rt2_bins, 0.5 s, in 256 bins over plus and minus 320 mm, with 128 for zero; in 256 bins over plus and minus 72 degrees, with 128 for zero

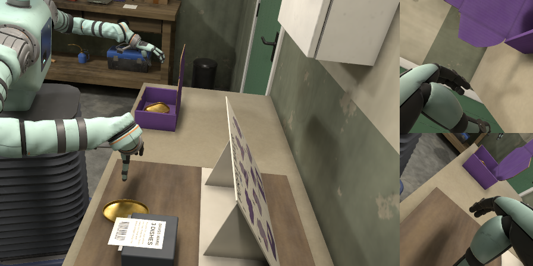R 356 -399 91, 1 2 -100, 36 93 2, 81, tips 13 -17 99, 18 96 100, 3 98 101. L 502 313 130, 49 -1 -87, -74 52 -42, 56, tips 13 -5 105, 17 -73 106, 3 -73 105. Base. Camera 326 -1123 657, 24 82 -53, 97 -22 10

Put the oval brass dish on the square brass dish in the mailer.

0 121 90 125 128 128 132 0 128 128 128 128 128 128 128 128 128 128 128 128 128 128 128 78 128 128 128 128 128 128 128 128 128 128 128 128
